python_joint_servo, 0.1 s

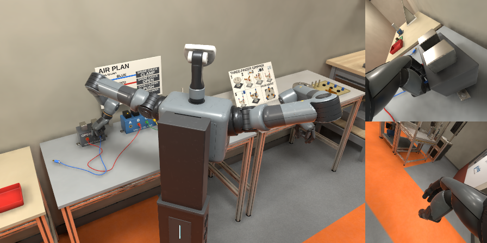R joints 59 125 -69 128 -101 94 -47, 323 -468 253, 5 -1 -100, -36 -93 -1, 30, tips 17 23 123, 26 70 124, 6 70 124, -13 40 66. L joints 27 106 -75 82 -95 68 -42, 262 667 60, 5 2 -100, 81 -59 3, 8, tips 16 -36 123, 25 -60 125, 6 -60 124, -14 -43 57. Torso joints 745. Base. Camera -995 -292 1075, 81 27 -52, 32 -95 0
right.servo_j([1.032, 2.180, -1.199, 2.228, -1.758, 1.646, -0.822])
right.gripper.move(0.030)
right.move_thumb(0.017, 0.023, 0.123)
right.move_index(0.026, 0.070, 0.124)
right.move_middle(0.006, 0.070, 0.124)
right.move_ring(-0.013, 0.040, 0.066)
left.servo_j([0.473, 1.844, -1.308, 1.432, -1.654, 1.195, -0.739])
left.gripper.move(0.008)
left.move_thumb(0.016, -0.036, 0.123)
left.move_index(0.025, -0.060, 0.125)
left.move_middle(0.006, -0.060, 0.124)
left.move_ring(-0.014, -0.043, 0.057)
torso.move(0.745)
base.move(0.000, 0.000, 0.000)

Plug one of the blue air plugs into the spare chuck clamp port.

right.servo_j([1.033, 2.166, -1.194, 2.223, -1.760, 1.658, -0.816])
left.servo_j([0.487, 1.811, -1.296, 1.380, -1.661, 1.209, -0.760])
left.gripper.move(0.000)
left.move_thumb(0.021, -0.059, 0.114)
left.move_index(0.024, -0.047, 0.120)
left.move_middle(0.006, -0.048, 0.118)
left.move_ring(-0.013, -0.043, 0.057)
